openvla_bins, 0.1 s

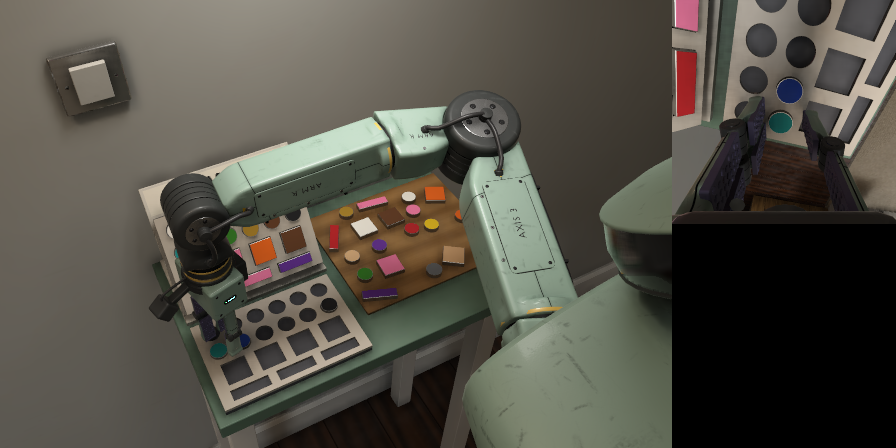R -160 158 941, 2 70 71, 67 52 -53, 34. Base. Camera 833, -1 -70 -72

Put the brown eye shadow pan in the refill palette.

142 122 132 128 128 128 73 128 128 128
